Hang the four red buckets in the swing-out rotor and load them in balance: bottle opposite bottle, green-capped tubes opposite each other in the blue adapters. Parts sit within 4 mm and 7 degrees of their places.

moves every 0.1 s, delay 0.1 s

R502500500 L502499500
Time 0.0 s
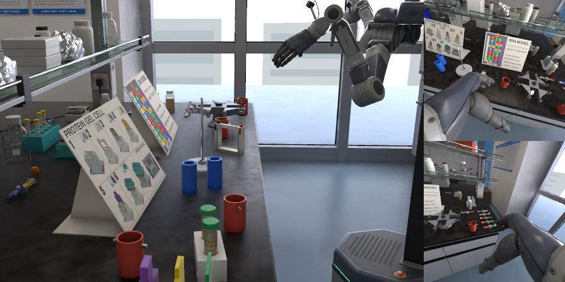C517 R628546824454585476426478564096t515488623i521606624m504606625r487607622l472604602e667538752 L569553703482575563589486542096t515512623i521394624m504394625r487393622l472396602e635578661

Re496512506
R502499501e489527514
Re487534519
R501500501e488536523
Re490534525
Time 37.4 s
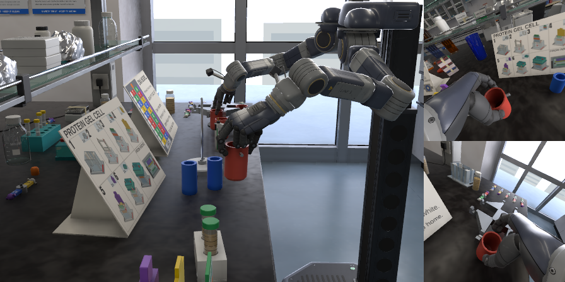C517 R501613751471595509497490599067t516505624i524588625m506588625r490540562l479539556e571568775 L511583517479594527594512532047t515486624i524424625m506423625r490459558l479460552e612560546

R505482505500497500500r500500502 L512454528e512482496
R507481507500496500500 L515461536r500498499l500499499e515486498
R509480508500496500500r500501501 L517470543e519494501
R510479509500496500500r500501501 L519478547e514505503
R511479509499495500500e512488513 L520485549e505521506
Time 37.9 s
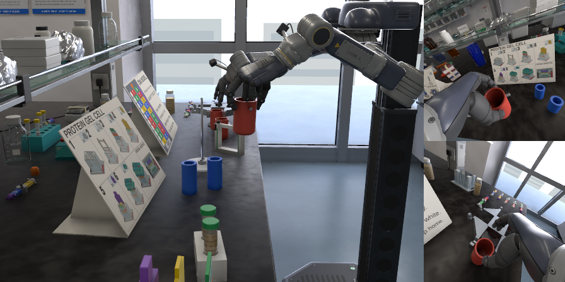C517 R504603753470595507491489599073t515502624i524590625m506591625r490540565l478539559e574564779 L517561534478594527594512532047t515486624i524424625m506423625r490457556l478458551e620552545

R511479510499495500500e514487514 L520492551e496531508
R511480511500495501500 L518496552e489535510
R512481511500495501500 L516499552e481534511
R512481511500496500500 L514499553e483523508
R513481512500496500500 L510499554e488508502
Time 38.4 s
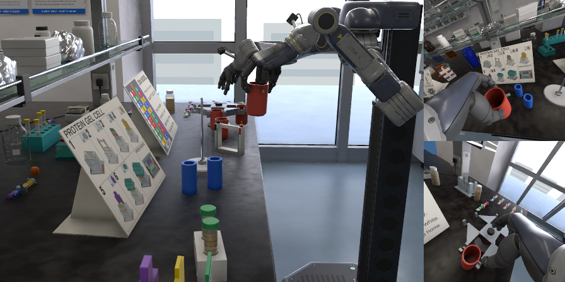C517 R509592758469595504481490598073t515502624i524590625m506591625r490540566l478539559e582558787 L527557561478594527594513532047t515486624i524424625m506423625r490457556l478458551e618568550

R513480512500495500500 L505499555e486498497
R513481511500495500500 L501500555e480491494
R513482511500496501500 L496499554e471485493
R513482512500496501500 L491499553e466475491
R513481512500495500500 L487499553e457470493
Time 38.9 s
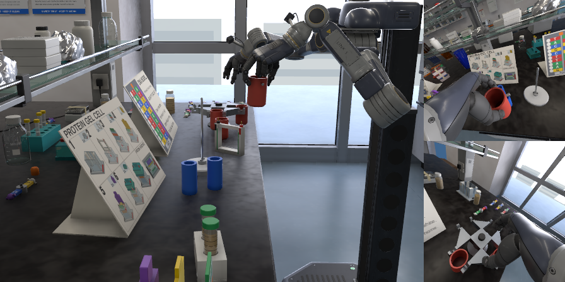C517 R516581764468595501473490596073t515502624i524590625m506591625r490540566l478539559e592553792 L529557591478594527594512532047t515486624i524424625m506423625r490457556l478458551e608566548

R513481512500495500500 L484499552e446472500
R514482512500496500500 L479499550e441473508
R514482512500496500500 L476499548e441475515
R513483511500496501500 L474500546e444479521
R513484511500496501500 L473502545e448483527
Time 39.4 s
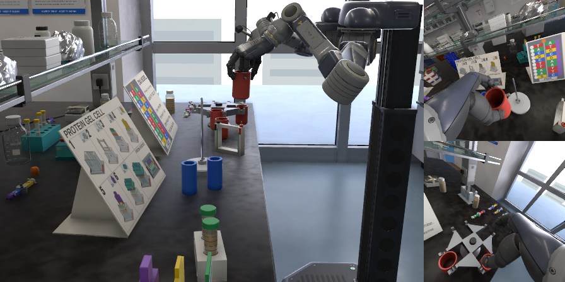C517 R523571770468595499465489593073t515502624i524590625m506591625r490540566l478539559e605549796 L518557620479594527594512532047t515486624i524424625m506423625r490457556l478458551e579550550

R512484510500496500500 L473506545e453487531
R510486508500496500500 L474512544e459495533
R509489506 L475520540e467503532
R508491505500498500500 L477529535e476509527
R506492504500498500500 L483536526e485521524
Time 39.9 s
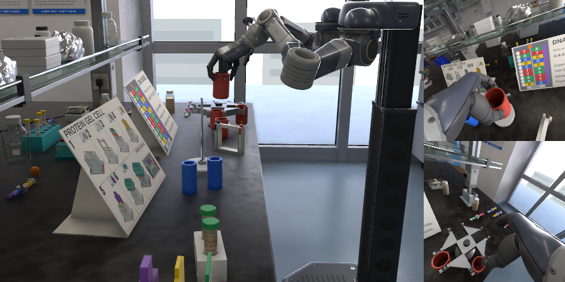C517 R528564776468595497459489591073t515502624i524590625m506591625r490540566l478539559e614548797 L503563645479594527594512532047t515486624i524424625m506423625r490457556l478458551e555545567

R505494503 L490539517
R504496501 L495535508
L499526502
L501514499
hold
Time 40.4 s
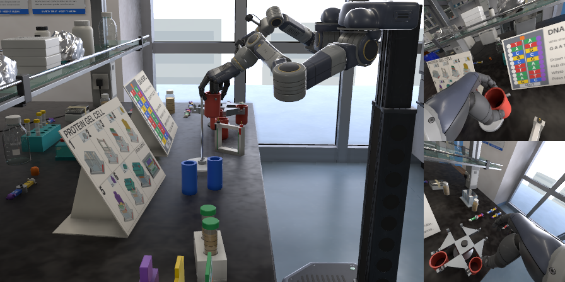C517 R530561777468595496457489590073t515502624i524590625m506591625r490540566l478539559e617547797 L497582654479594527594512532047t515486624i524424625m506423625r490457556l478458551e551556574

hold
L501499499
hold
L501499498
R501499497 L501500497
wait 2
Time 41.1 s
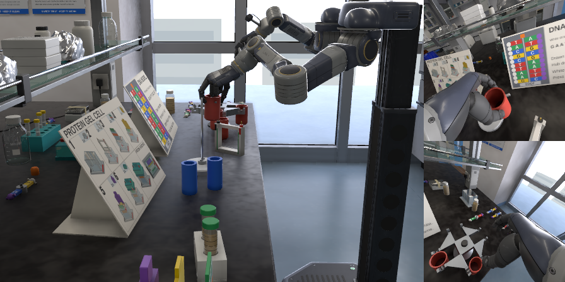C517 R530561777468595496457489590073t515502624i524590625m506591625r490540566l478539559e617547797 L497583654479594527594512532047t515486624i524424625m506423625r490457556l478458551e552557574

hold
B501496500
B503486500
B507473500
R501502505499499500500 B510461501
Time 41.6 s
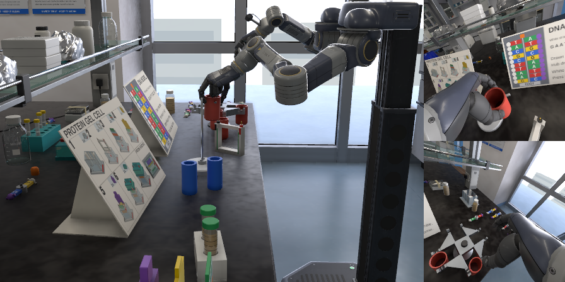C517 R530561778468595496457489590073t515502624i524590625m506591625r490540566l478539559e616547799 L496583655479594528594512532047t515486624i524424625m506423625r490457556l478458551e552557576

B512452501
B513449501
B512450501
B510457501
B508467500
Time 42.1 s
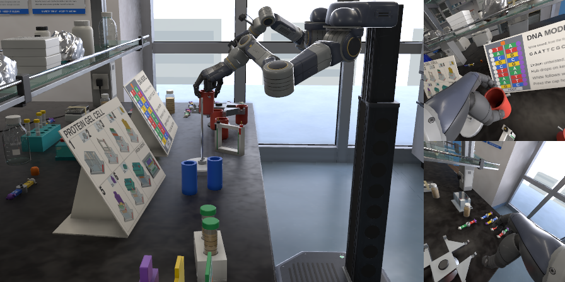C517 R524562806468595495456490589073t515502624i524590625m506591625r490540566l478539559e611547825 L491584682479594527594512532047t515486624i524424625m506423625r490457556l478458551e547557601

B505480500
hold
hold
hold
hold
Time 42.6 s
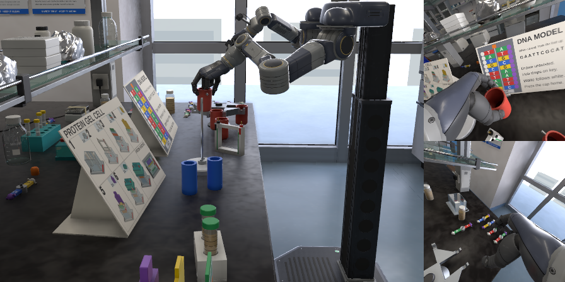C517 R522561814468595495456490589073t515502624i524590625m506591625r490540566l478539559e609547835 L489583691479594527594512532047t515486624i524424625m506423625r490457556l478458551e545558611

hold
hold
hold
hold
hold
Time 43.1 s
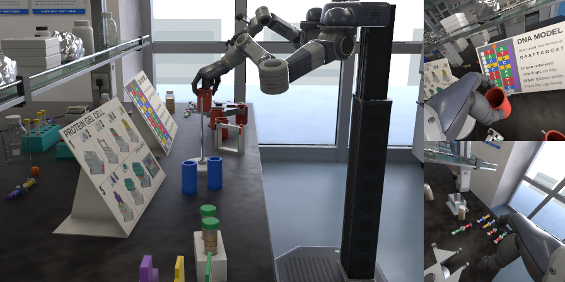C517 R522561815468595495456490589073t515502624i524590625m506591625r490540566l478539559e609547834 L489583691479594527594512532047t515486624i524424625m506423625r490457556l478458551e545557611

L500499509500501500500
L498500522500503500500
L496500535500505500500e483497524
L495501544500506500500t505454484i497523495m500524492e480495532
L495501550500507500500e479495538
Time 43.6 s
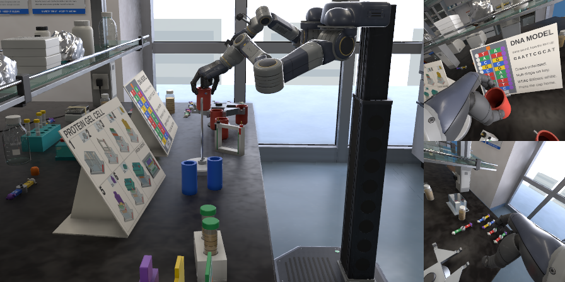C517 R522561814468595495456490589073t515502624i524590625m506591625r490540566l478539559e609547834 L488584700480594528595512528047t515486624i524424625m506423625r490457556l478458551e540557618

L495500552500507501500e481495542
L494500552501507501500e485497542
L494500552501507501500e488496542
L494500552500507500500e490494543
L494500553501507500500e493494544
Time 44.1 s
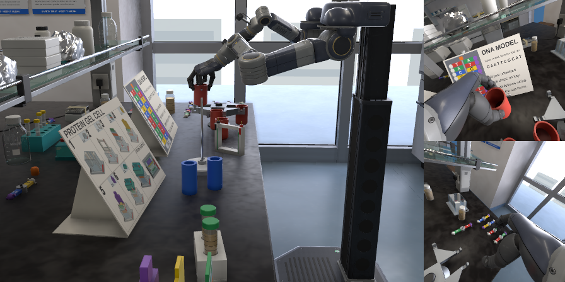C517 R522561814468595495456490589073t515502624i524590625m506591625r490540566l478539559e609547834 L484585729484594530598512515047t515486625i523424625m506423625r490457556l478458551e531554641

R501499499 L494501552501507501500e497496543
L494501552501508501500e500496543
L494502552500508501500e503495545
L494504551500507500500e506494546
L495506547501507500500e509497543
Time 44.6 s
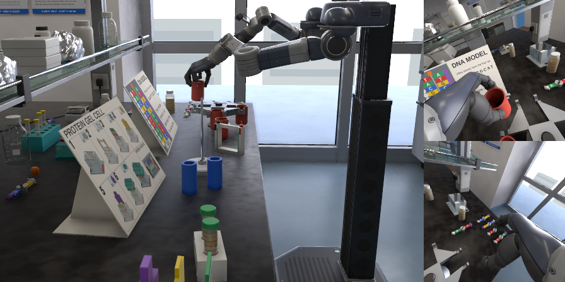C517 R522561814468595495456490589073t515502624i524590625m506591625r490540566l478539559e609547834 L480587759488594532599512501047t515486625i523424625m506423625r490457556l478458551e529551666

L495507542501507501500e511497541
L496509529501505501500
L498509515501504501500
L499506505
hold
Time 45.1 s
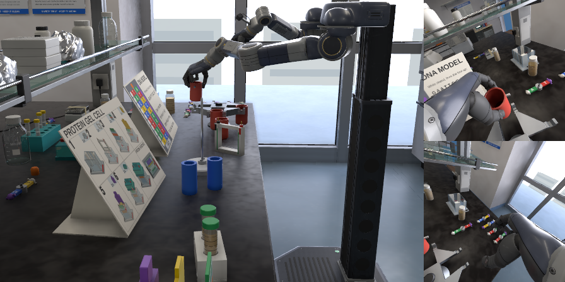C517 R522561814468595495456490589073t515502624i524590625m506591625r490540566l478539559e609547834 L478592780492594533599512490047t515486625i523424625m506423625r490457556l478458551e534550684

hold
hold
hold
hold
L502498498
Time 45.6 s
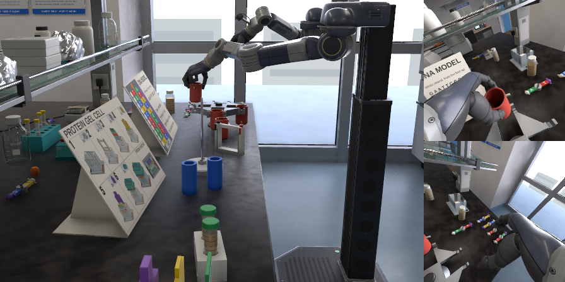C517 R522561814468595495456490589073t515502624i524590625m506591625r490540566l478539559e609547834 L478593780492594534599512489047t515486625i523424625m506423625r490457556l478458551e534551684

hold
hold
hold
L501503499499500498500
L501508499499500497500
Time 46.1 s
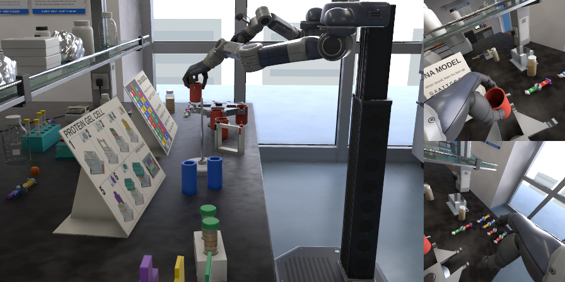C517 R522561814468595495456490589073t515502624i524590625m506591625r490540566l478539559e609547834 L478593780492594533599512489047t515486625i523424625m506423625r490457556l478458551e534551684

L502510499499500498500
L502511498
L501514498
L501517498
L501522499
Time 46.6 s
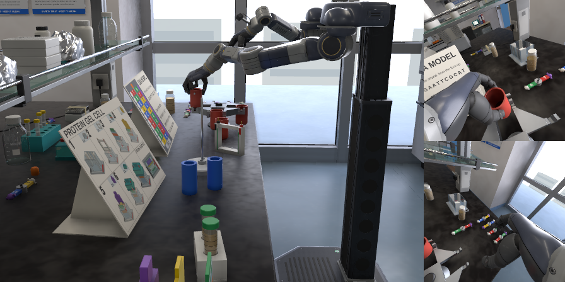C517 R522561814468595495456490589073t515502624i524590625m506591625r490540566l478539559e609547834 L478600780495595532599509489047t515486625i523424625m506423625r490457556l478458551e536553686

L501527499
L502526499
L502523498
L501517498e504504504
L501512498t503464490i498518496m500518494
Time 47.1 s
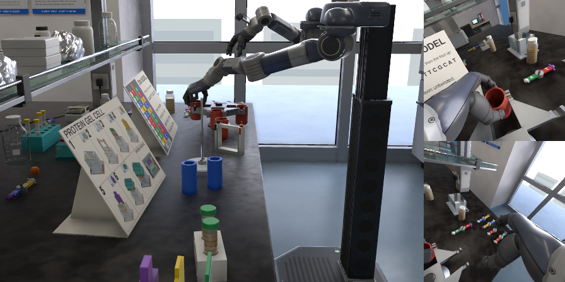C517 R522561814468595495456490589073t515502624i524590625m506591625r490540566l478539559e609547834 L478615780495595532599509489047t515486625i523424625m506423625r490457556l478458551e538560687

L501506499t501487499i499506500m500506499
L502504499t499501500i500499500m500499500
L502500499t499502500i500498500m500498500
Lt499503500i500497500m500497500
L502497498t499503500i500496500m500496500
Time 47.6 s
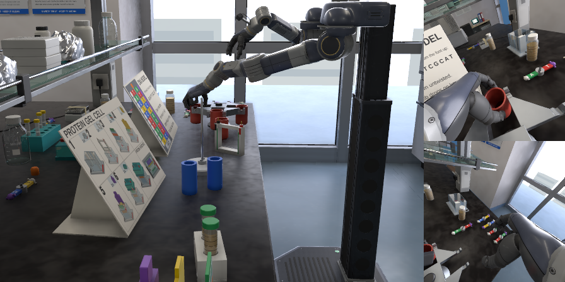C517 R522561814468595495456490589073t515502624i524590625m506591625r490540566l478539559e609547834 L478617780495595532599509489053t516489625i523421626m506421625r490457556l478458551e539560688

L501496498t499509499i500490500m500489500r500502504l500502504
Lt500506500i500492500m500491500r500501503l500501503
Lt500502500i500496500m500497500r500502507l501502506
Lr500501504
Lt500498500r500500504l500500503
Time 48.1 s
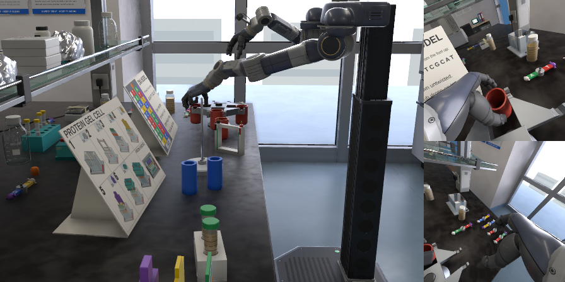C517 R522561814468595495456490589073t515502624i524590625m506591625r490540566l478539559e609547834 L478617780495595532599509489068t515495625i523412626m506412625r490459561l478460556e539560688

R501499498 L502497499r500500502l500500502
R501500495 L502488499t500499500r500500502l500500502
R500502492500499500500 L501477498500499500500t500498500i500502500m500501500r500501503
R499503489 L500466495500496500500t500493500m500504499r500501501
R499504487500499500500 L499457492500493500500t500499500m500501500r500501501
